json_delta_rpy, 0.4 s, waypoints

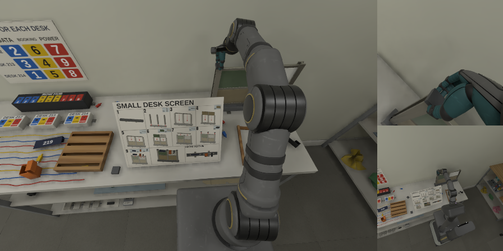R 629 -18 288, 3 2 -100, 100 3 3, 27, tips 13 20 104, 17 59 105, 3 59 105. Base. Camera 13 154 694, 59 -4 -81, -6 -100 0

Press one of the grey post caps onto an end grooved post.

{"arm": {"position": {"x": 3.1, "y": 3.0, "z": -2.6}, "rotation": {"roll": -0.9, "pitch": 1.5, "yaw": 0.5}, "grip": 0.14, "thumb": {"thumb_x": 0.0, "thumb_y": 16.0, "thumb_z": -4.0}, "index": {"index_x": 1.0, "index_y": -10.0, "index_z": -2.0}, "middle": {"middle_x": 1.0, "middle_y": -5.0, "middle_z": -1.0}}, "base": {"forward": 0.4, "left": 0.6, "turn_left": 0.0}}
